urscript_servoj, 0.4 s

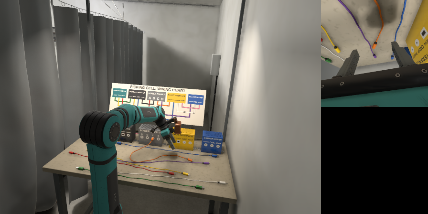R joints 21 -8 115 -31 68 87, 519 -291 102, -6 -49 -87, 99 -12 0, 74. Base. Camera -642 -194 721, 95 -1 -31, 0 -100 3
servoj([0.3660, -0.1342, 2.0031, -0.5468, 1.1888, 1.5162])
rq_move(84)
set_base([0.000, 0.000, 0.0000])

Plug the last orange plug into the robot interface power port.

servoj([0.3791, -0.1248, 1.9946, -0.5504, 1.2222, 1.5702])
